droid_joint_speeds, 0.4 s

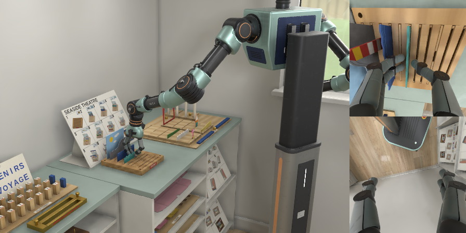R joints -58 6 126 4 -67 -16, 94 -254 70, 0 0 -100, 94 34 0, 126, tips 0 -75 146, 12 74 147, -12 74 147. L joints -4 45 66 47 -63 11, 372 591 53, 10 6 -99, -88 -47 -11, 13, tips 0 16 145, 12 -15 146, -12 -15 147. Torso joints 917. Base. Camera -1336 1436 882, 80 -51 -32, -53 -85 0

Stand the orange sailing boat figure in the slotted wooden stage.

[0.00, 0.00, 0.00, 0.00, 0.00, 0.00, 0.00, 0.000, 0.000, 0.000, 0.000, 0.000, 0.000, 0.000, 0.000, 0.000, -0.14, 0.14, 0.35, 0.04, -0.15, 0.45, 0.89, 0.000, 0.000, 0.000, 0.000, 0.000, 0.000, 0.000, 0.000, 0.000, 0.000, 0.000, 0.000, 0.000]
